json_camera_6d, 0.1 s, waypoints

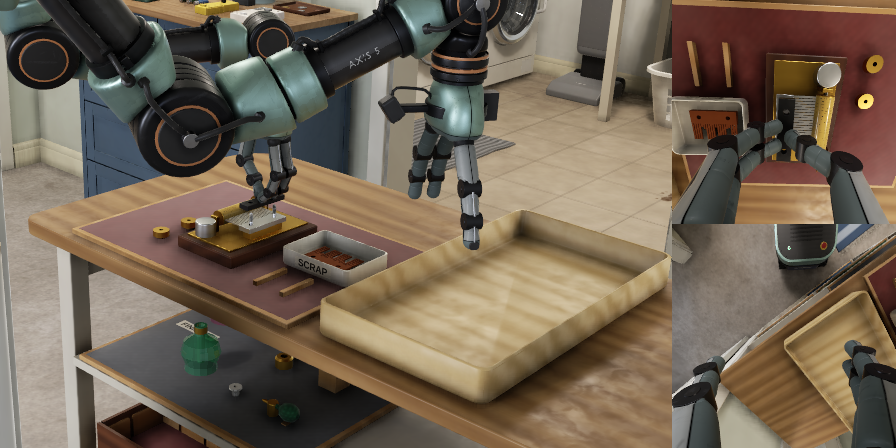R 122 -16 1230, -4 93 38, -26 -37 89, 126, tips 0 -75 146, 12 74 147, -12 74 147. L -110 -51 1705, -5 93 37, -74 -28 61, 1, tips 0 9 144, 12 -10 146, -12 -10 146. Base. Camera 693, 4 -93 -37
{"right": {"position": [0.122, -0.016, 1.230], "rotation": [-0.964, 0.059, -0.259, -0.262, -0.374, 0.890], "gripper": 0.126, "thumb": [0.000, -0.075, 0.146], "index": [0.012, 0.074, 0.147], "middle": [-0.012, 0.074, 0.147]}, "left": {"position": [-0.110, -0.051, 1.705], "rotation": [-0.667, 0.247, -0.703, -0.743, -0.283, 0.606], "gripper": 0.001, "thumb": [0.000, 0.009, 0.144], "index": [0.012, -0.010, 0.146], "middle": [-0.012, -0.010, 0.146]}, "base": [0.000, 0.000, 0.000]}

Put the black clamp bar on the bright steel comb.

{"right": {"position": [0.121, -0.017, 1.230], "rotation": [-0.963, 0.064, -0.262, -0.267, -0.370, 0.890], "gripper": 0.126, "thumb": [0.000, -0.075, 0.146], "index": [0.012, 0.074, 0.147], "middle": [-0.012, 0.074, 0.147]}, "left": {"position": [-0.111, -0.049, 1.707], "rotation": [-0.664, 0.251, -0.704, -0.746, -0.278, 0.605], "gripper": 0.000, "thumb": [0.000, -0.009, 0.134], "index": [0.012, 0.004, 0.139], "middle": [-0.012, 0.004, 0.139]}, "base": [-0.001, 0.001, 0.000]}
